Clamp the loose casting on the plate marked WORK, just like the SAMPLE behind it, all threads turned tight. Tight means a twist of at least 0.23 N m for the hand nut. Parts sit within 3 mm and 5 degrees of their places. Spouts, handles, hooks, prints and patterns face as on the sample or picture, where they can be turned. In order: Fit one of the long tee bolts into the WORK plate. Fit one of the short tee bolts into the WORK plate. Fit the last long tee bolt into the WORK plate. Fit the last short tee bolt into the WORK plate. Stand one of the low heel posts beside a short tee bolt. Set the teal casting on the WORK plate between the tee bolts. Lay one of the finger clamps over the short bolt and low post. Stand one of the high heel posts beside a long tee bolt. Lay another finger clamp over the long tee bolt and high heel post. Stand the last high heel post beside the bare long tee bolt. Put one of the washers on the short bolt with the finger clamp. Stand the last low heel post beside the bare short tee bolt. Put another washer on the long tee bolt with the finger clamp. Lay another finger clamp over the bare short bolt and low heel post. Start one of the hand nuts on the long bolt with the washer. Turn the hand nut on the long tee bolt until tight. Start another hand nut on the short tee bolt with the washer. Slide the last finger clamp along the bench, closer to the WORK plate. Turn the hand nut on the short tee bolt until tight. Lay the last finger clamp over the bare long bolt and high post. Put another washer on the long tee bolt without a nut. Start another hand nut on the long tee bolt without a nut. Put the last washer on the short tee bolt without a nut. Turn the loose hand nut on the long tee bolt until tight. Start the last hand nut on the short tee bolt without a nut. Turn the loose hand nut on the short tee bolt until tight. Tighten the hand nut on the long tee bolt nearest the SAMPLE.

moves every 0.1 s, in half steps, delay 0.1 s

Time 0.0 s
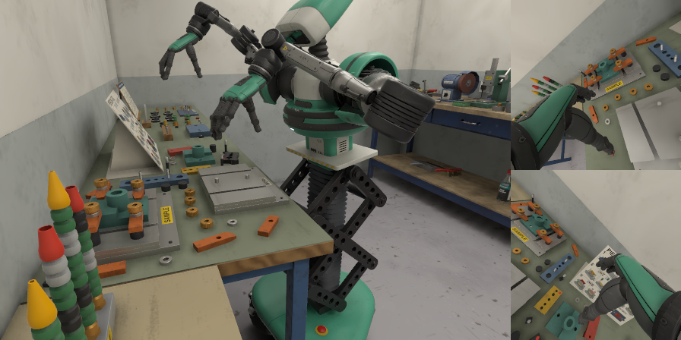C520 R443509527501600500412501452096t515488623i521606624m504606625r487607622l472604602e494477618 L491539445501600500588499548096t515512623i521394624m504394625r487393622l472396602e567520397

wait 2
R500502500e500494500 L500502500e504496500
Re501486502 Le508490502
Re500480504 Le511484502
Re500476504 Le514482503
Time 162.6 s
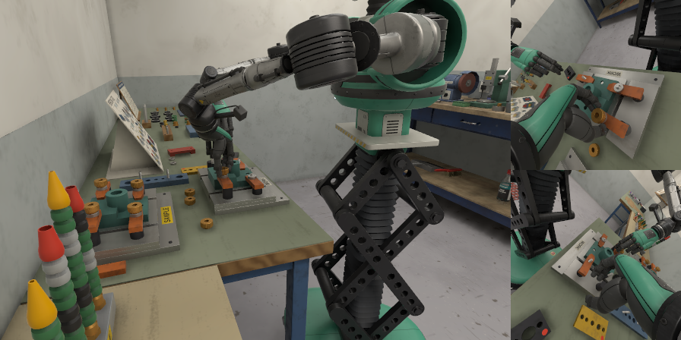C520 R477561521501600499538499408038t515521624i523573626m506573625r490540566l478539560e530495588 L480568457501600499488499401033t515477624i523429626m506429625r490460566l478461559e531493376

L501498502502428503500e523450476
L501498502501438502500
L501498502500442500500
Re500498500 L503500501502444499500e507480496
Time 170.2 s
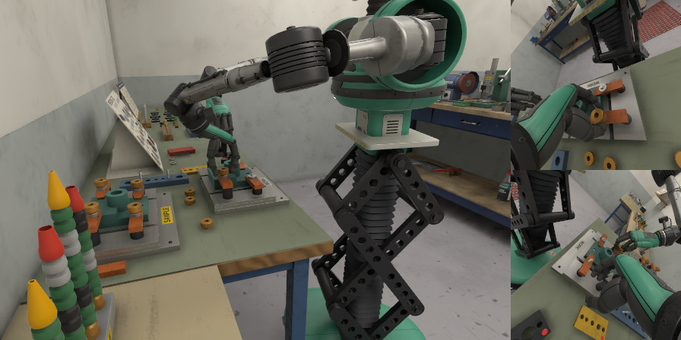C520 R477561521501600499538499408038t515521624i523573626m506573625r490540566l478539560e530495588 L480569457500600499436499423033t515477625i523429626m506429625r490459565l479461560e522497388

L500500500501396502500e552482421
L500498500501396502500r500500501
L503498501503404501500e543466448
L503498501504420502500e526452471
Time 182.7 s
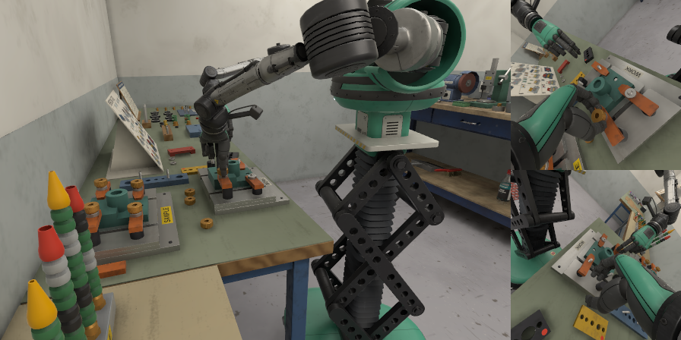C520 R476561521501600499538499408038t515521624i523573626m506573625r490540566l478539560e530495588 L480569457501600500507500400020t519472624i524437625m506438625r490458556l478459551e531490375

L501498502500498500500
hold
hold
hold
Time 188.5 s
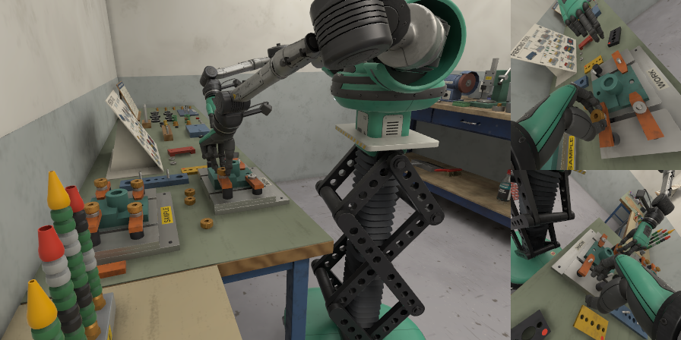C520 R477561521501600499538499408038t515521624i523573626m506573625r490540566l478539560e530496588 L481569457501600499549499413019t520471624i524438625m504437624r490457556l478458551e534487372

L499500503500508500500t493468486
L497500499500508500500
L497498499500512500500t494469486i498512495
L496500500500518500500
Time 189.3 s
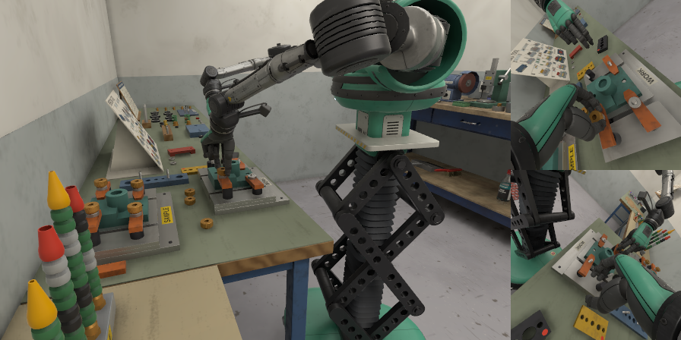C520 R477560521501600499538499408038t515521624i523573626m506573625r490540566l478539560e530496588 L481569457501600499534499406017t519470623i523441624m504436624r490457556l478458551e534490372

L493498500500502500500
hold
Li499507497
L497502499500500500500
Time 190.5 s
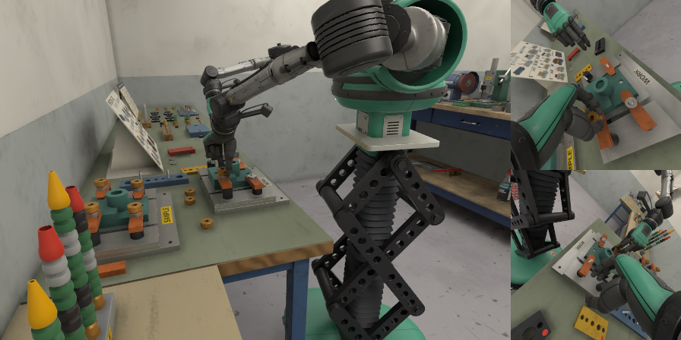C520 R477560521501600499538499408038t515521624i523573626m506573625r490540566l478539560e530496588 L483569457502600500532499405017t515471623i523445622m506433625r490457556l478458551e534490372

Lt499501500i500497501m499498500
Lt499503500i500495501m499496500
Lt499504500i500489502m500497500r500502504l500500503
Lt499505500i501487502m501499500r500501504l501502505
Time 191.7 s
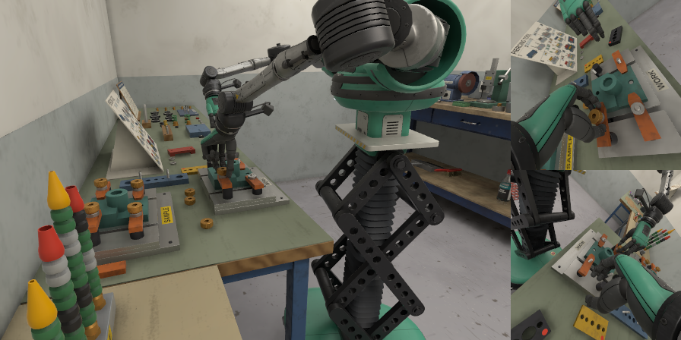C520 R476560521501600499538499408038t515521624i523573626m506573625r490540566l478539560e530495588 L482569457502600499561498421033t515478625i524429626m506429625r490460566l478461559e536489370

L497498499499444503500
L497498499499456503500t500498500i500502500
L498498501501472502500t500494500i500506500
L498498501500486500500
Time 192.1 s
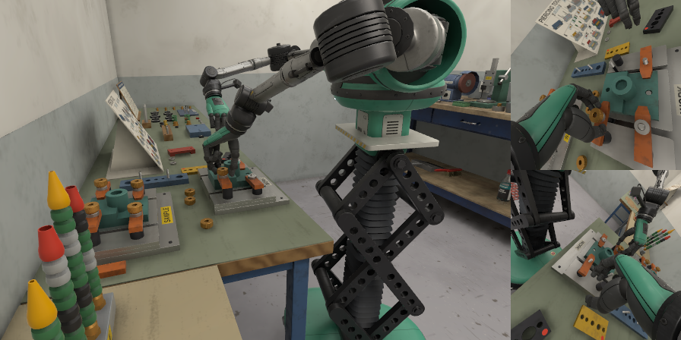C520 R477561521501600499538499408038t515521624i523573626m506573625r490540566l478539560e530495588 L481569457501600499586499449032t515477625i524431626m506429625r490460566l478461559e535492371

L500500500500494500500t500495500i500506500
L500500500t500495500i500501500
Lt500498499i499502499m500501500
Lt501488497i498507498m500506499r500500499l501500499
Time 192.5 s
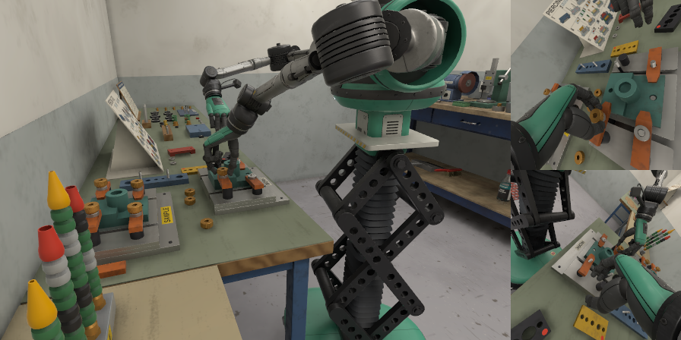C520 R477561521501600499538499408038t515521624i523573626m506573625r490540566l478539560e530495588 L481569457501600500588499453023t515471624i524435626m506431625r490460565l479461559e535493371

Lt502483495i498510497m500508498r500500497l501499497
Lt502483495i499511497
Lt502480493i498512496m500508497r500500497l501500497
L500498500500504500500t502476491i498513496m500510496r500500497l500500498
L500500500500510500500l500500498
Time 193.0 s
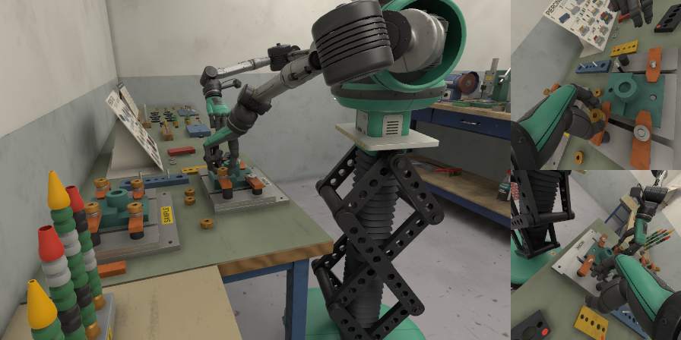C520 R477561521501600499538499408038t515521624i523573626m506573625r490540566l478539560e530495588 L481569457501600500587499451021t515469624i524436625m506432625r490460562l479461556e535493371

L498500501500514500500r500500497l500500498
L498498501500518500500l500499498
L498498501500522500500t502474490i498514495m499511496r500499497l500499498
L498500501500522500500t502471487i497516494m499512495l500499498
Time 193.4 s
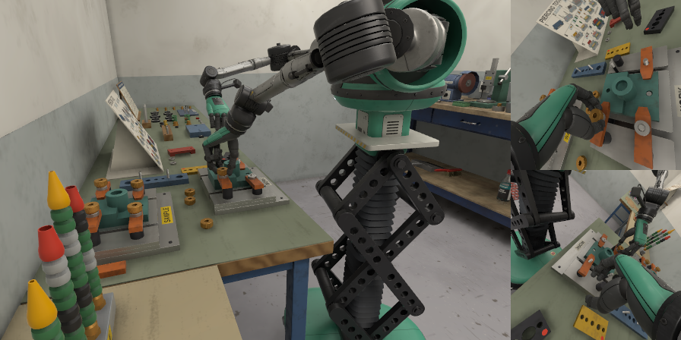C520 R477561521501600499538499408038t515521624i523573626m506573625r490540566l478539560e530495588 L481569457501600499580499441020t517469624i524437625m506433624r491460558l479460553e536492370

L497498502500522500500t501468485i497518493m500513494e498486501
L496498500500522500500t501468485i497516494m500514494r499499499l500499499
L496498500500522500500l500499499
L496498500500522500500m500513495r499499499
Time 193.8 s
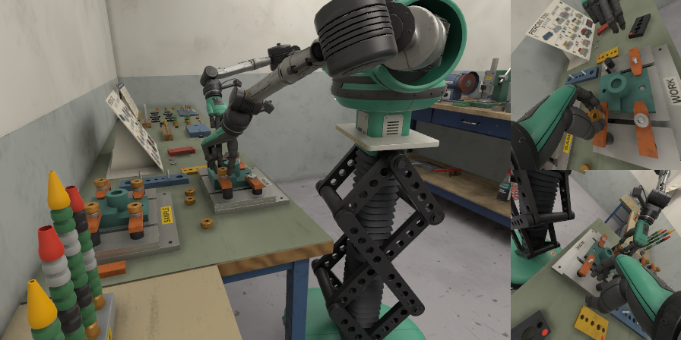C520 R477560521501600499538499408038t515521624i523573626m506573625r490540566l478539560e530496588 L481569457501600499570499428018t519468624i524438625m505433624r490459557l478458551e536489370

L496498500500522500500
L497498502500522500500t497469485r500498499
L497498502500518500500
L497498502501512502500
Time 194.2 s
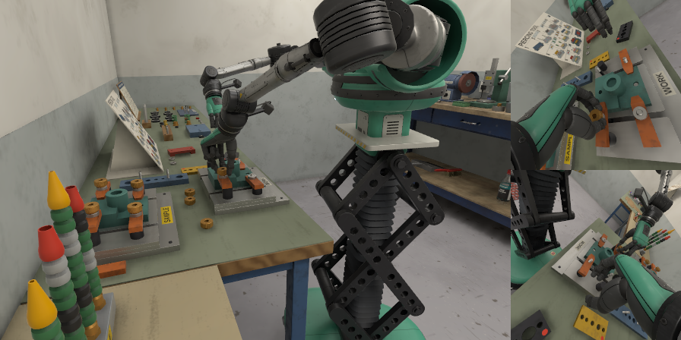C520 R477560521501600499538499408038t515521624i523573626m506573625r490540566l478539560e530496588 L481569457502600499559498419016t520468623i524440624m505434624r490457556l478458551e535488371

L494498499501508502500t495469486i498513495
L493496500500508500500
L493498500500508500500
L493498500500508500500
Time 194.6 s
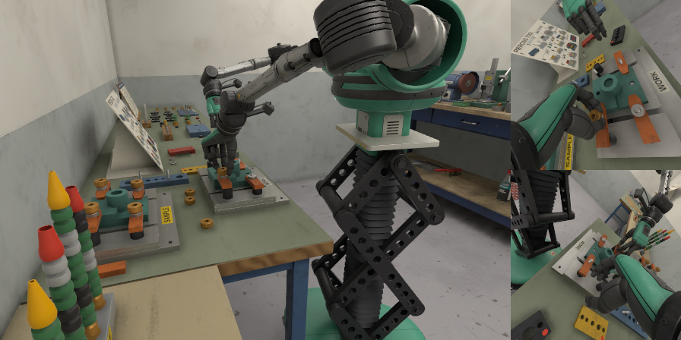C520 R477560521501600499538499408038t515521624i523573626m506573625r490540566l478539560e530496588 L482569457501600499553499415015t519467623i524442624m505433624r490457556l478458551e535488371

L492496498500510500500t494470486i498509497m501513495e498494501
L492498498500516500500e497496502
L493498500501522502500
L492496498500522500500
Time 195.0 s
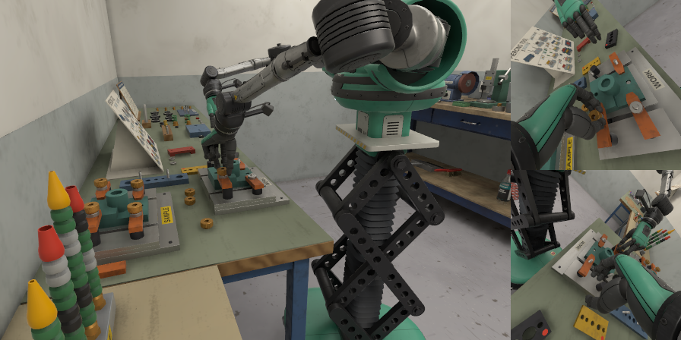C520 R477561521501600499538499408038t515521624i523573626m506573625r490540566l478539560e530496588 L482569457502600500543499410013t518466623i523444623m506433624r490457556l478458551e535489371

L489496498500516500500
L488496500501510502500t493472487i499505498m500515494
L487496499501506502500
L487496499501504502500
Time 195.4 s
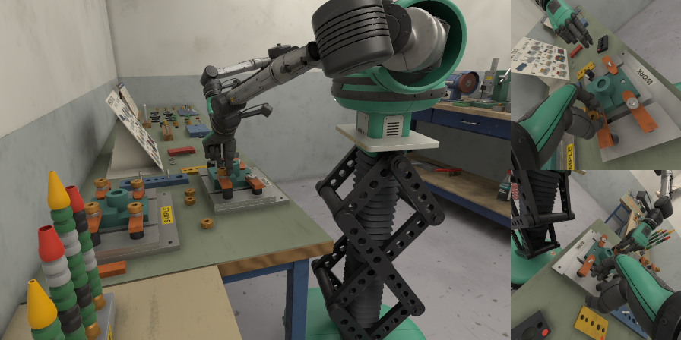C520 R477560521501600499538499408038t515521624i523573626m506573625r490540566l478539560e530496588 L483569457502600500535499406011t519465623i523445623m507433624r490457556l478458551e534490371

L488496500499504503500
L488496500499504503500t491473487
hold
L486496500
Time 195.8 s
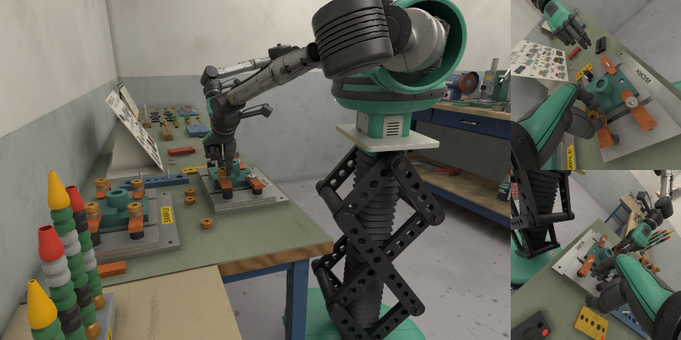C520 R477560521501600499538499408038t515521624i523573626m506573625r490540566l478539560e530496588 L483569457501600499533499406011t518465623i523446623m507433624r490457556l478458551e534490371

L486496500500500500500i499503499
hold
hold
L490490499
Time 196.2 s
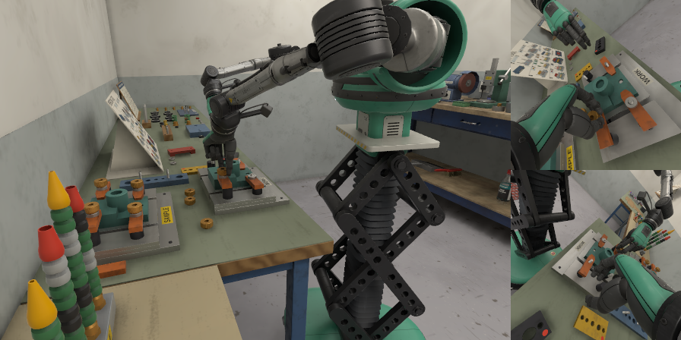C520 R477560521501600499538499408038t515521624i523573626m506573625r490540566l478539560e530496588 L483569457502600499533499405010t517465623i523446623m508433624r490457556l478458551e534491372

L500484500499502503500t491473486i500502499
L501474502t491474487i500501499m498516493
L496468500t498478490i498508497m498516494
L489470498t498496499i499505499m499505499
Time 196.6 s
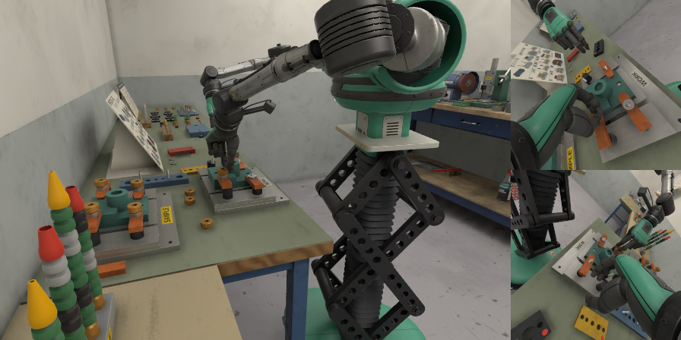C520 R477560521501600499538499408038t515521624i523573626m506573625r490540566l478539560e530496588 L484565458501600499531499405000t511447615i523447622m507439623r490457556l478458551e536489370

L491482494t505515506i500499500m501494502
Lt504524507i502486502m501487502r500501502l500501501
L500496500t503527507i502481503m500483502r500502506l501502505
Lt501520504i501483503m499490501r500502504l500502504
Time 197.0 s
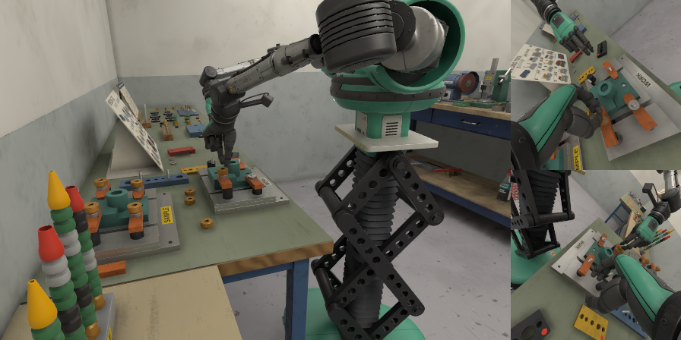C520 R476561521501600499538499408038t515521624i523573626m506573625r490540566l478539560e530496588 L483563457501600499532499405021t515469623i524437624m507428625r490458558l478459553e536488370

Li500490501m499497500r500502506l500500504
Lm499502500r500501505l500501504
Lt500502500i500498500m500503500l501501504
Lr500500502
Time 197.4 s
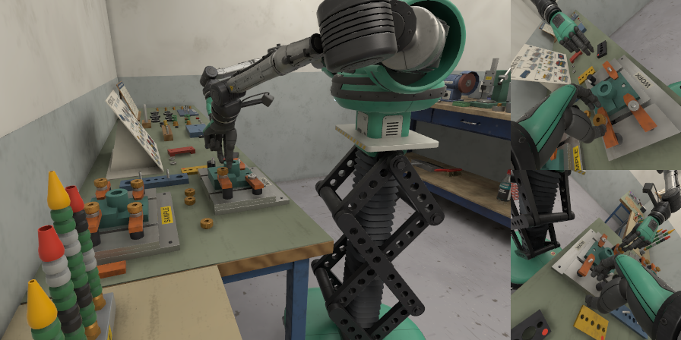C520 R477561521501600499538499408038t515521624i523573626m506573625r490540566l478539560e530496588 L483563457501600499532499405037t515479624i524428625m506425625r490460564l478461558e536488370

L496506498r500500501
L488516496503498501500
L486522497e493506507
L493524497
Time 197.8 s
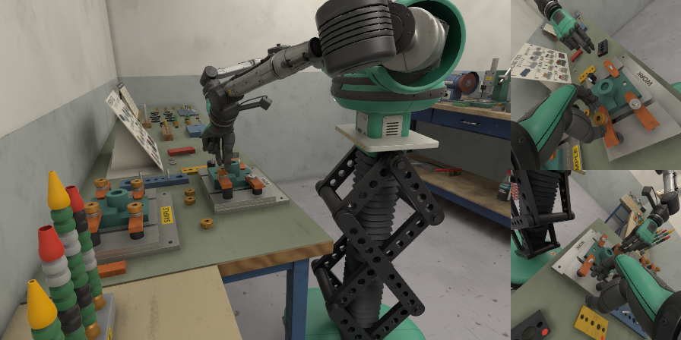C520 R477561521501600499538499408038t515521624i523573626m506573625r490540566l478539560e530496588 L481565457501600500533500405038t515479624i524427625m507427625r490460566l479461559e536489370

L500518500
L503514501
L500506500
hold
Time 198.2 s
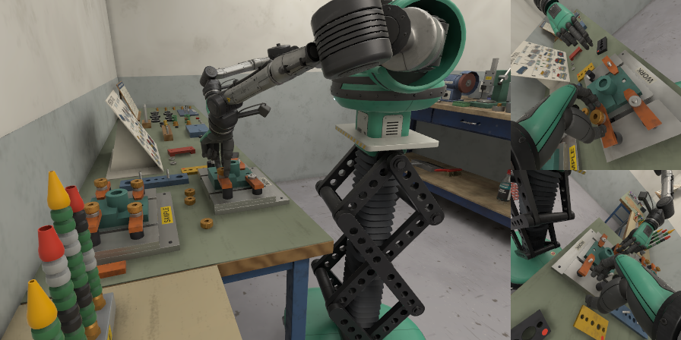C520 R477561521501600499538499408038t515521624i523573626m506573625r490540566l478539560e530496588 L481569457501600500533500405038t515479624i524427625m507427625r490460566l479461559e535490371

hold
L500500500498480501500t500499500m500501500
L500500500498460501500t500496500i500501500
L501498502500448500500t501486497i499506499m499506498r500500498l500499499e509498492
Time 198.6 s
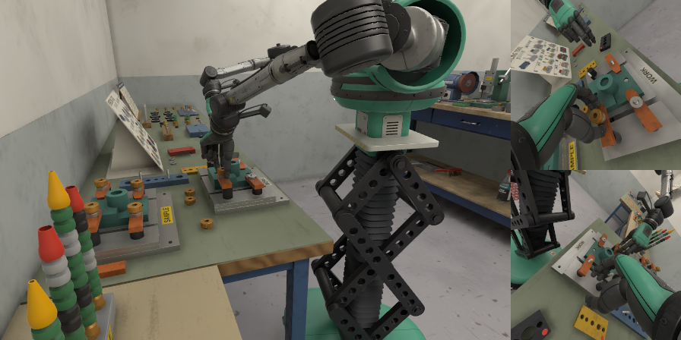C520 R476561521501600499538499408038t515521624i523573626m506573625r490540566l478539560e530496588 L481569456501600500546499411036t515478624i524427625m507427625r490460566l479461559e535488371

L503498501500440500500t500497500i500501500m500501500r500500501l500500501e516534485
L500498500500438500500t501489498i499506499m500506499r500500499l500500499e514550489
L497498499501442502500t500506501i500499501m500499501r500500501l500500501
L497498499501450502500t500504501i500500501m500498501
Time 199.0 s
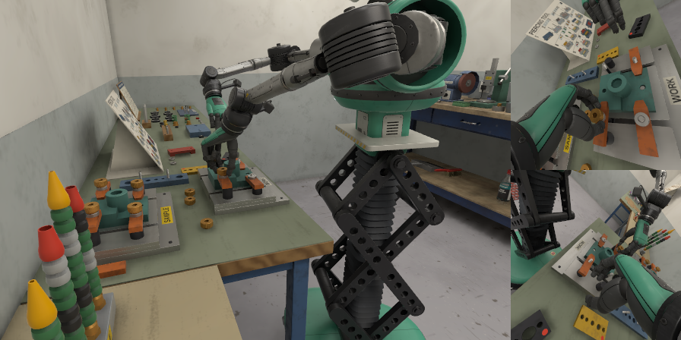C520 R477561521501600499538499408038t515521624i523573626m506573625r490540566l478539560e530496588 L481569457501600500579499439025t515471624i523432625m506431625r490460565l478461559e537496369

L498498501501466502500t500498500i501500500m500502500
L498500501500482500500t502481495i499509498m500509497r500500498l501500498
L500500500t503468488i498515495m499516494r500500497
Lt500501500i500499500m500499500r500500501l501500500
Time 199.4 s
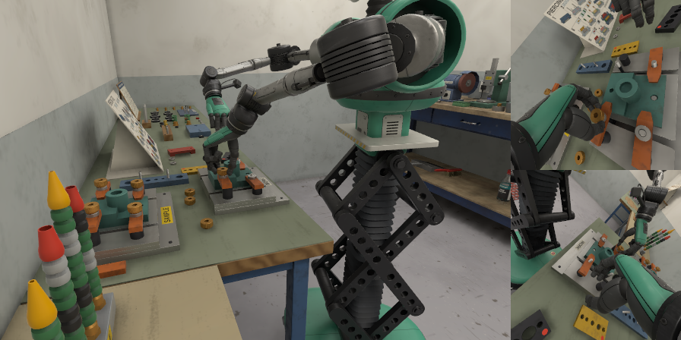C520 R477561521501600499538499408038t515521624i523573626m506573625r490540566l478539560e530496588 L481569457501600500588499453022t515471624i523434625m506433624r490460565l479461559e537497370

Lt501488497i500505499m500505499r500499500l500500501
Lt502475491i499511497m500512496r500499498l500499498
Lt504466486i498516495m499516494r500500497l500500497
Lr500500497l501500497
Lt504467485i498516495m500517493r500500497l501499498
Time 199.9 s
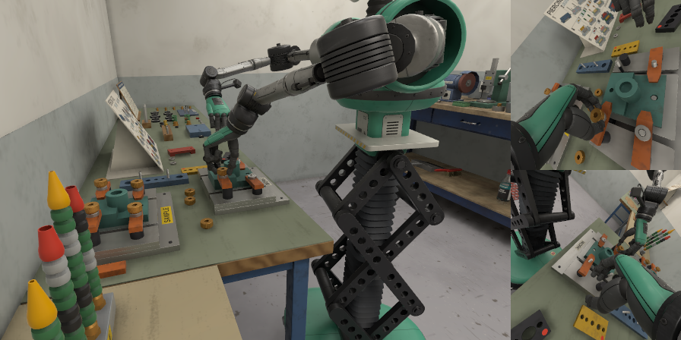C520 R477561521501600499538499408038t515521624i523573626m506573625r490540566l478539560e530496588 L481569457501600500588499453020t515469624i524435625m505433624r490459562l479460556e537498370

Ll501499498
L498498501500502500500r500500497l500500498
L498498501500506500500t503467485l500500498
L498500501500512500500r500499497l500500498
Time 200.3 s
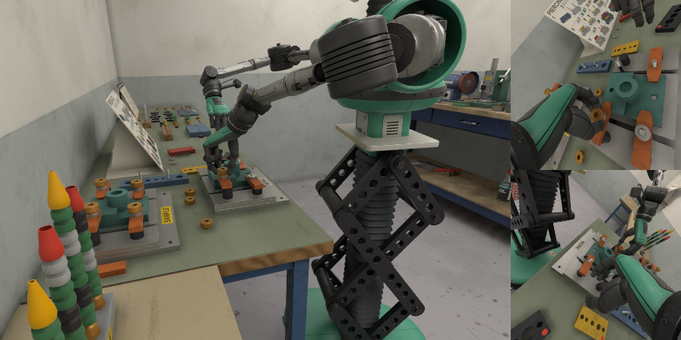C520 R477561521501600499538499408038t515521624i523573626m506573625r490540566l478539560e530496588 L481569456501600500588499452020t516469624i524435625m507433624r490459559l479460554e537497370

L498500501500518500500
L497500502500522500500l500499498
L497500502500522500500m499516494r499499499
L498498504500522500500
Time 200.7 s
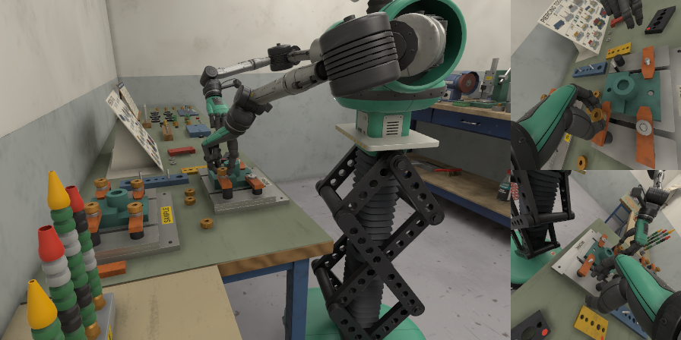C520 R477560521501600499538499408038t515521624i523573626m506573625r490540566l478539560e530496588 L481569456501600500581499441020t519470624i524435625m506434624r490459557l479459551e537496369

L499500503500524500500
L499500503500524500500t498466485m500514494r500499499
L499500503500522500500
L499500503500522500500t496466485
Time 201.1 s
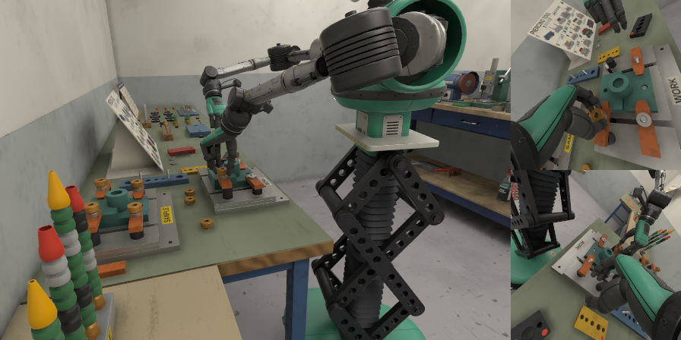C520 R477561521501600499538499408038t515521624i523573626m506573625r490540566l478539560e530496588 L481569456501600500570499429019t521469624i524435625m505435624r490457556l478459551e538495369

L499500503500522500500
L498500501500520500500t495467485i497514495
L497500502501514502500
L497498502501510502500t493467485
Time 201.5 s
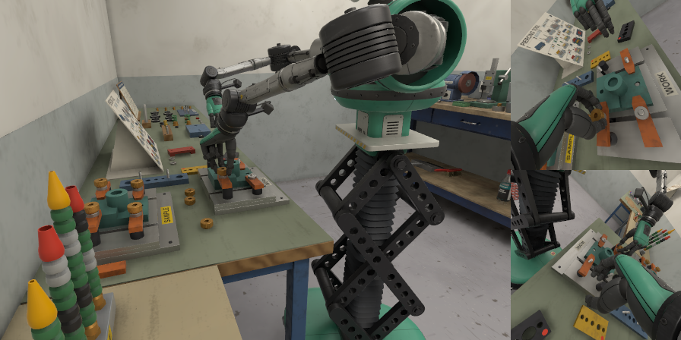C520 R477561521501600499538499408038t515521624i523573626m506573625r490540566l478539560e530496588 L481569457501600500559499420018t521469624i524436624m505435624r490457556l478459551e537494369

L498498501500510500500
L497500502500510500500e495490503
L496500500500508500500t491467485e497494502
L496498500500508500500e498498501
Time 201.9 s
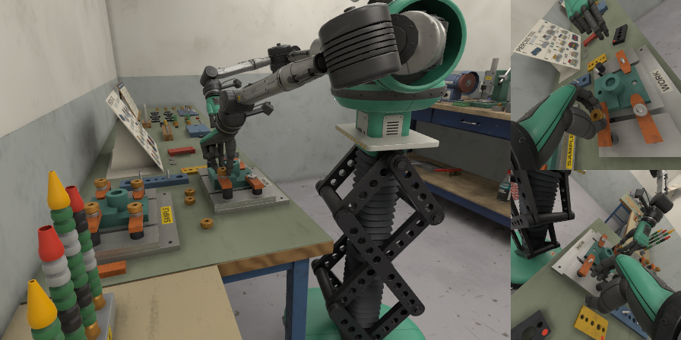C520 R477561521501600499538499408038t515521624i523573626m506573625r490540566l478539560e530496588 L481569457501600500555499417018t521469624i523437624m505435624r490457556l478459551e537494369

L496498500500508500500
L494500499500508500500t491468485i499512496m501516493
L494500499500508500500
L493498497501508502500
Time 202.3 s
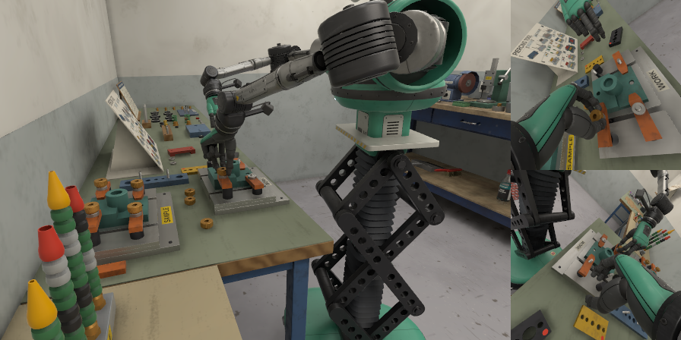C520 R477560521501600499538499408038t515521624i523573626m506573625r490540566l478539560e530496588 L481569457501600500550499414017t519468624i524439624m506434625r490457556l478459551e537494370

L492498498501508502500t490468485i498508497
L492498498500512500500
L492498498498518501500
L492498498498518501500
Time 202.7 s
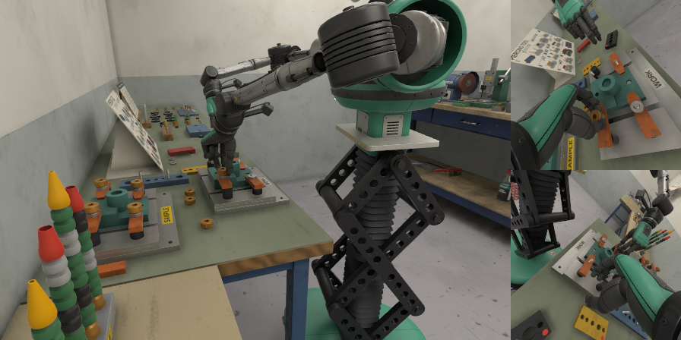C520 R477560521501600499538499408038t515521624i523573626m506573625r490540566l478539560e530496588 L482569457501600500544499410017t519468624i523439624m506434625r490457556l478459551e536494370

L489498498501512502500
L488498496501506502500
L488498496501504502500t489469485i500505499
L486498497500504500500
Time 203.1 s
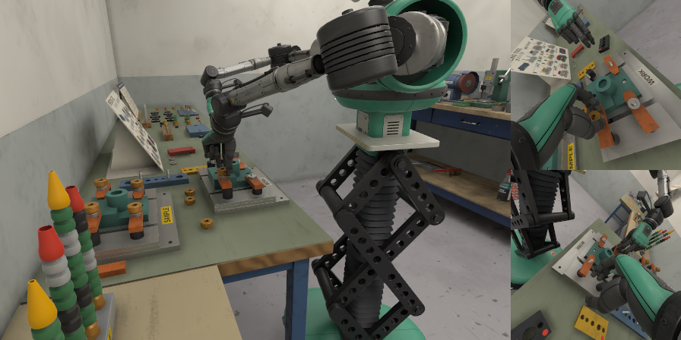C520 R477560521501600499538499408038t515521624i523573626m506573625r490540566l478539560e530496588 L482569457501600500537500407015t519467624i523441623m507433625r490457556l478459551e536495370

L486498497498506501500
hold
L486498497501502502500
hold
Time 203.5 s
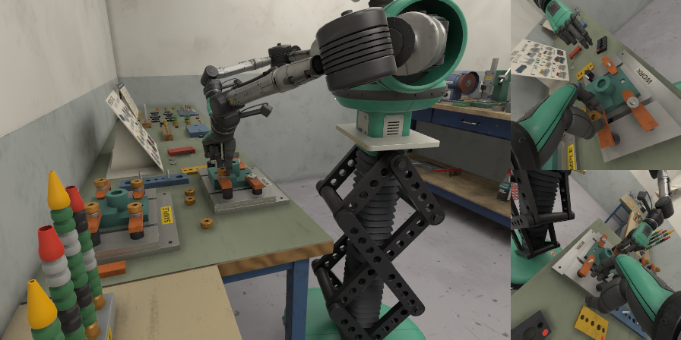C520 R477560521501600499538499408038t515521624i523573626m506573625r490540566l478539560e530496588 L482569457501600500534499406014t518467623i524442623m507433625r490457556l478459551e536495370

hold
L497502499500500500500
hold
Li499500500m499519492
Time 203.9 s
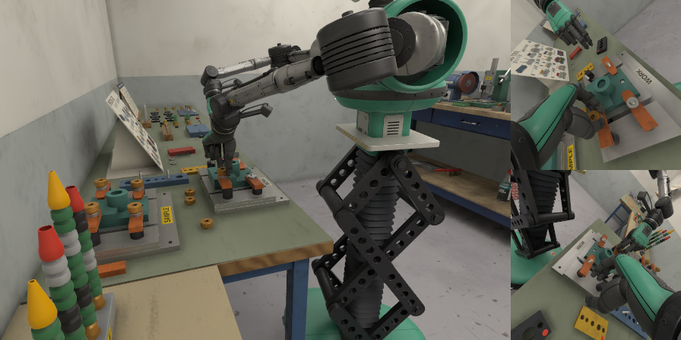C520 R477560521501600499538499408038t515521624i523573626m506573625r490540566l478539560e530496588 L483569457502600500534500406013t517466623i523444623m507433625r490457556l478459551e536495370

Lt493475488i499504498m499518493
hold
Lt496484493i500503498m499512495
Lt498496499i500498501m499503499
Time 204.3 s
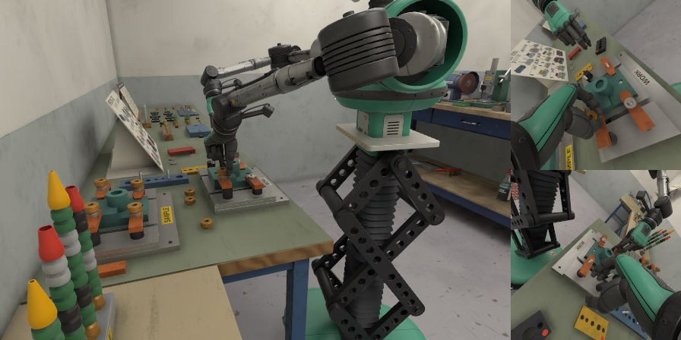C520 R477560521501600499538499408038t515521624i523573626m506573625r490540566l478539560e530496588 L484569457502600500534500406008t514464623i522449621m509433625r490457556l478459551e536496370

Lt500501500i501496502m499499500
Lt499501500i500495502m499498500
Lt498501499i500495501m499498500
Lt497501499i500496500m500498500
